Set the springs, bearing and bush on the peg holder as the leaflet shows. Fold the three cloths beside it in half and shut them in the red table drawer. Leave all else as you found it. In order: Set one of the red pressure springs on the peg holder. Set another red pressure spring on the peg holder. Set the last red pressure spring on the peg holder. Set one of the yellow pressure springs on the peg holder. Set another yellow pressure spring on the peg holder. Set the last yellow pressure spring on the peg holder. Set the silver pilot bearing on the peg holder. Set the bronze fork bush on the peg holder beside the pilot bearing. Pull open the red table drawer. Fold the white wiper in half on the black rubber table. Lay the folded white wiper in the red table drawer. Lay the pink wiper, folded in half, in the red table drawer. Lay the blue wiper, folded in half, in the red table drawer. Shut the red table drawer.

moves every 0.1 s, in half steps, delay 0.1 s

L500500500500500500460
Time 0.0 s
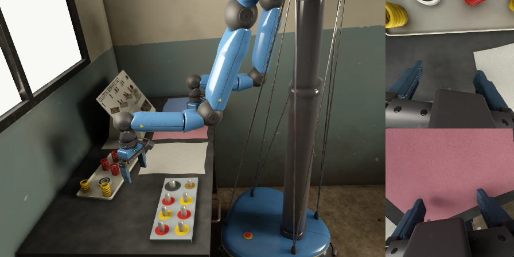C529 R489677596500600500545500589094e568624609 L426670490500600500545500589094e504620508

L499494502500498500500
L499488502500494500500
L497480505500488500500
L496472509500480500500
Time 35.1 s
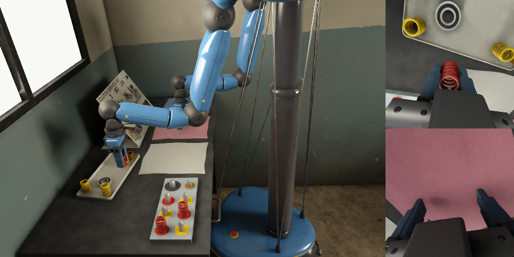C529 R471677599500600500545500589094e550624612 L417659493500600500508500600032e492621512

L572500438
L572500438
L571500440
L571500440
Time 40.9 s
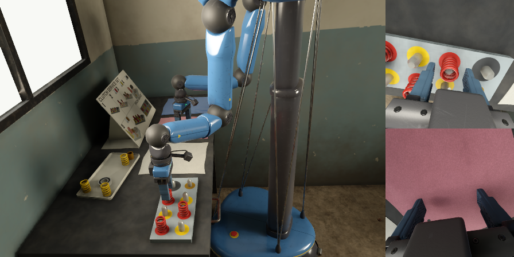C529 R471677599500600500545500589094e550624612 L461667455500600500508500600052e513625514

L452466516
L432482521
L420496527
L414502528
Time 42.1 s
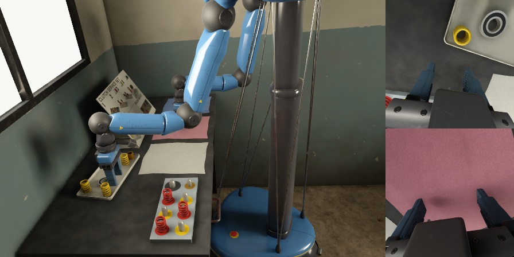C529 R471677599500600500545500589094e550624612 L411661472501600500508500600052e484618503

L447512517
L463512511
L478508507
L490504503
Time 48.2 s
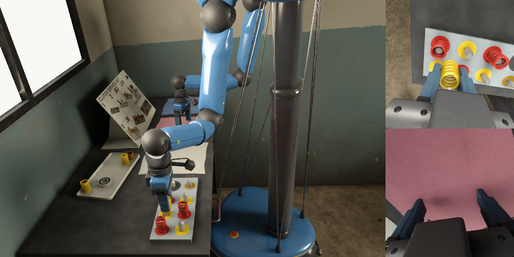C529 R471677599500600500545500589094e550624612 L465658427500600500509500600032e504621494

L533510477
L520506485
L510502492
hold
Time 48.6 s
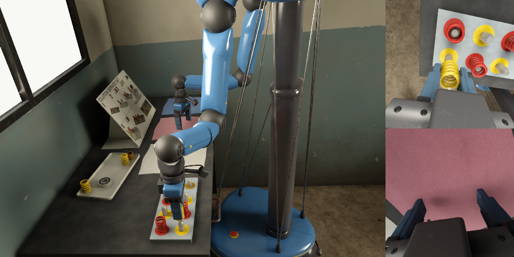C529 R471677599500600500545500589094e550624612 L473660421500600500509500600032e505621492

hold
hold
L499502502
L499506502
L500508500
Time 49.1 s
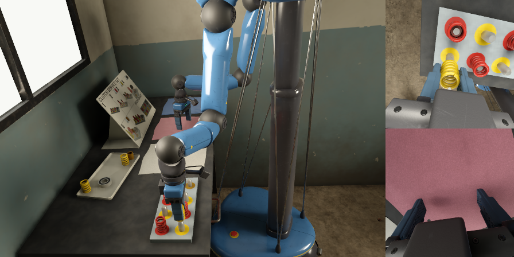C529 R471677599500600500545500589094e550624612 L474661421500600500508500600032e505621492

L500508500
L502510501
L502510501
L500510500
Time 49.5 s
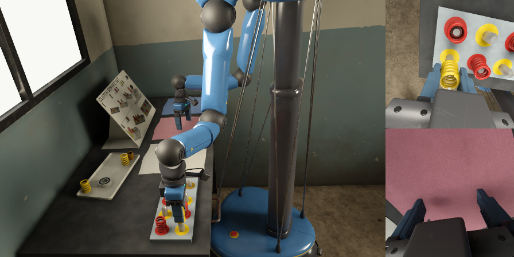C529 R471677599500600500545500589094e550624612 L474663421500600500508500600032e506621493

L500510500
L500510500
L500510500
L500510500
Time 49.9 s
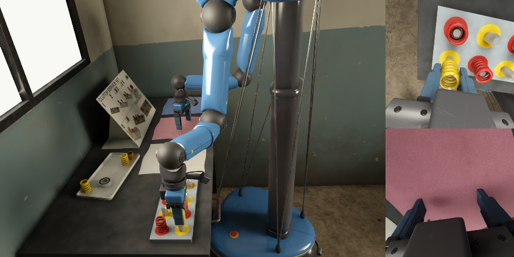C529 R471677599500600500545500589094e550624612 L474666421500600500508500600032e506621493

L500510500
L500510500
L500508500
L500508500
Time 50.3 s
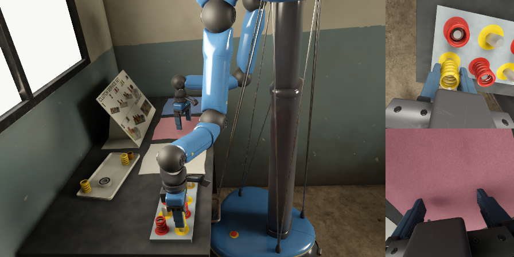C529 R471677599500600500545500589094e550624612 L474668421500600500508500600032e506621493

L500510500
L502512501
L500510500
L500510500
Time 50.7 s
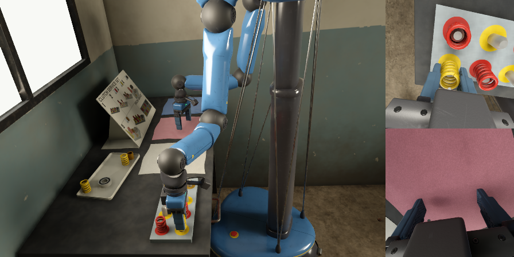C529 R471677599500600500545500589094e550624612 L474671421500600500508500600032e506621494

L500510500
L502510501
L500508500
L500506500
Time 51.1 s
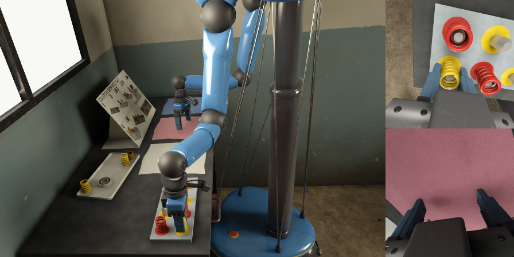C529 R471677599500600500545500589094e550624612 L474673421500600500508500600032e506621494

hold
hold
L498500499
hold
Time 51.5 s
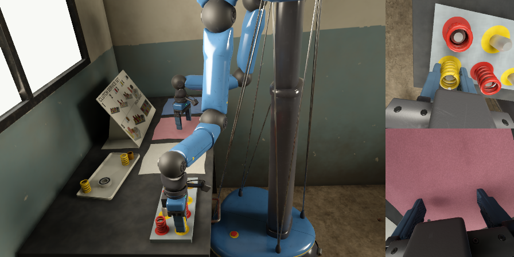C529 R471677599500600500545500589094e550624612 L474673421500600500508500600032e506621494

hold
hold
hold
L500498500
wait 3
L500500500500500500519
hold
hold
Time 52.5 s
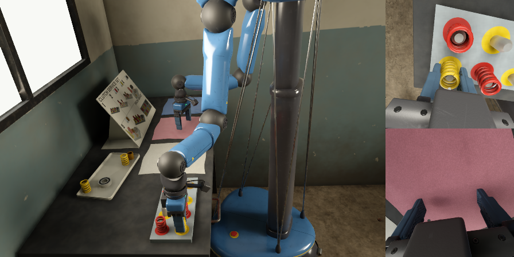C529 R471677599500600500545500589094e550624612 L473673421500600500508500600032e506621494

hold
hold
hold
hold
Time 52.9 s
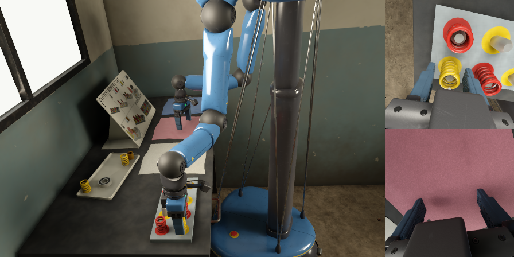C529 R471677599500600500545500589094e550624612 L473673421500600500508500600051e506621494

hold
L502490501
L503478502
L503460502
L497448505
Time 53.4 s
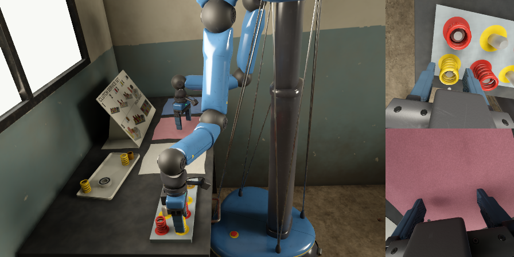C529 R471677599500600500545500589094e550624612 L474669421500600500508500600051e506621494

L477454516
L455470530
L437486541
L428496547
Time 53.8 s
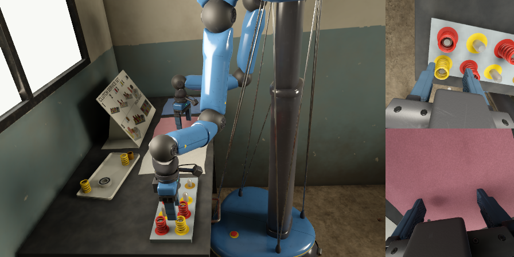C529 R471677599500600500545500589094e550624612 L467661426500600500508500600051e504621494

L425500548
L425500548
L425500548
L425500548
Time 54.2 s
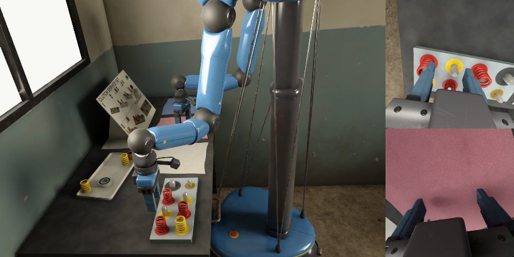C529 R471677599500600500545500589094e550624612 L450661437501600500508500600051e500621496

L425500548
L425500548
L424500547
L424500547
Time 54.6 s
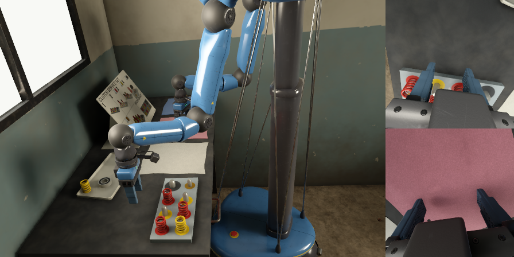C529 R471677599500600500545500589094e550624612 L433661447501600500508500600051e494620498

L425500548
L425500548
L425500548
L426500546
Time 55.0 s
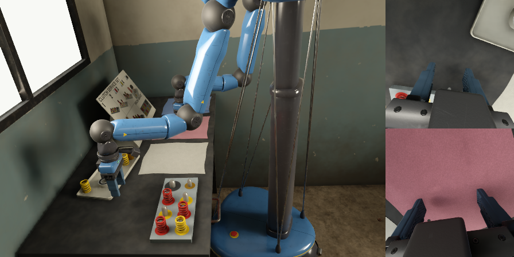C529 R471677599500600500545500589094e550624612 L416661458501600500508500600051e485617498

L426498546
L425498548
L425500548
L425500548
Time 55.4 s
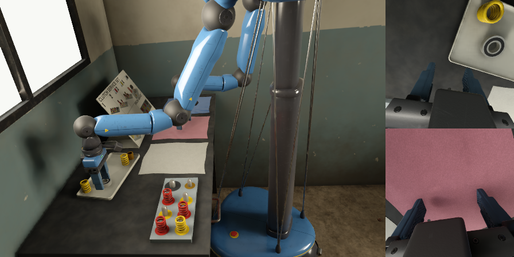C529 R471677599500600500545500589094e550624612 L400661469501600500508500600051e474612499

L425498548
L428500547
L438508540
L452514530
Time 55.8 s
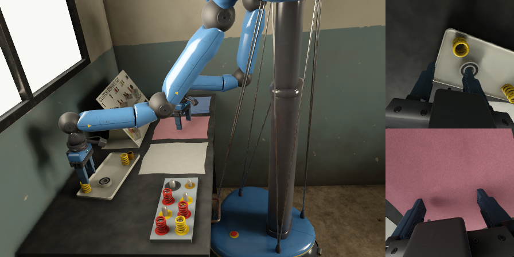C529 R471677599500600500545500589094e550624612 L383662479501600500508500600051e461604501

L469514520
L482510512
L492504504
hold
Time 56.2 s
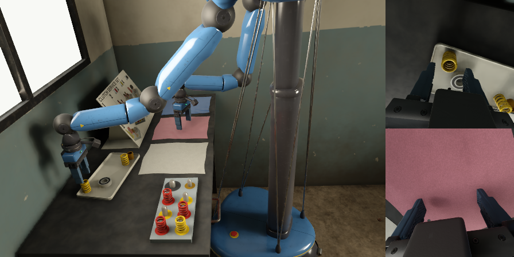C529 R471677599500600500545500589094e550624612 L377665483501600500508500600051e454598502

hold
L501512498
L501526498
L500540497
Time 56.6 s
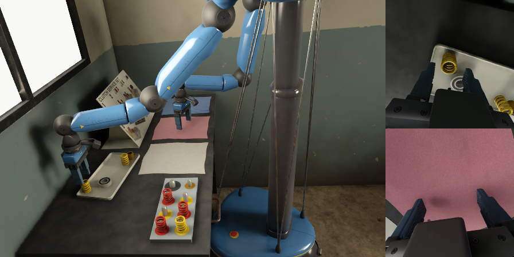C529 R471677599500600500545500589094e550624612 L377667483501600500508500600051e454598502

L500546497
L500538500
L500524500
L500510500
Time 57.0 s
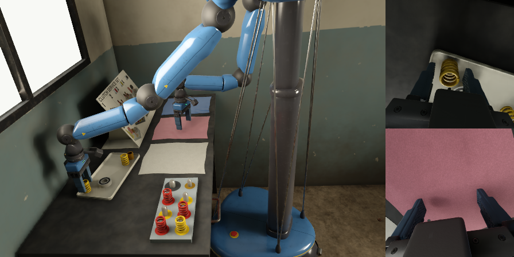C529 R471677599500600500545500589094e550624612 L377675483501600500508500600051e452595502

hold
hold
hold
L500500500499500502494
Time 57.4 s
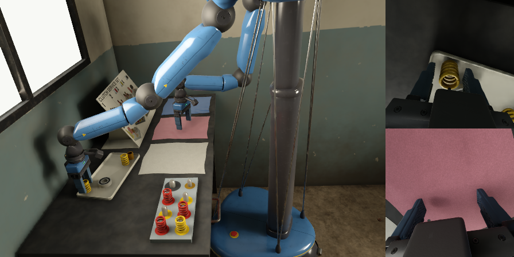C529 R471677599500600500545500589094e550624612 L377676482500600500508500600051e451594501

hold
hold
L500498500500500500494
hold
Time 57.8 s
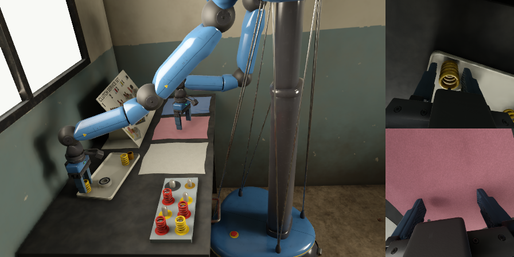C529 R471677599500600500545500589094e550624612 L377676483500600500508500600040e452595502

L500498500500500500494
hold
L500500500500500500494
hold
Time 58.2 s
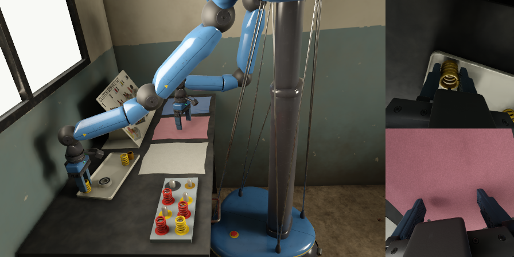C529 R471677599500600500545500589094e550624612 L377676482500600500508500600031e452595502

hold
hold
L502500501500500500494
hold
hold
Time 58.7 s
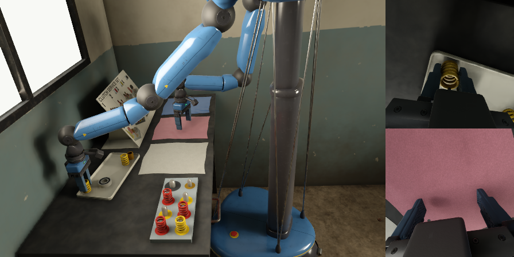C529 R471677599500600500545500589094e550624612 L377676483500600500508500600031e452595502

L500488500
L500472500
L501452498
L503438500
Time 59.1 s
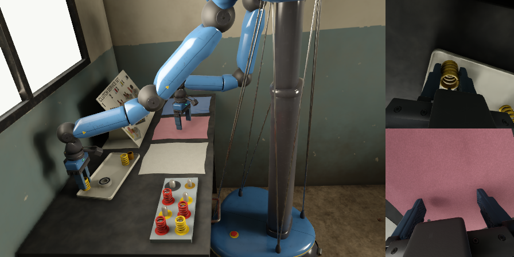C529 R471677599500600500545500589094e550624612 L377672483500600500508500600031e453596502

L509432494
L522436489
L546460476
L570486463
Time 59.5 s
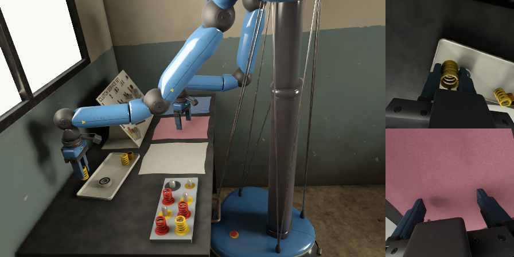C529 R471677599500600500545500589094e550624612 L380658481499600499509501600031e457601502

L580500458
L581502457
L581502457
L581502457
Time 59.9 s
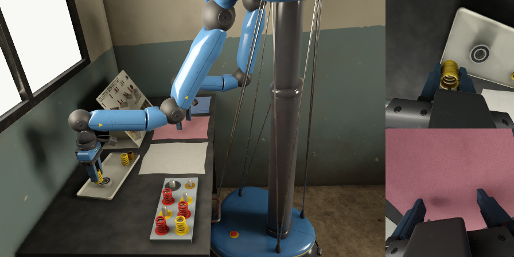C529 R471677599500600500545500589094e550624612 L398658471499600500508500600031e470610501

L581500457
L580500458
L581502457
L581502457
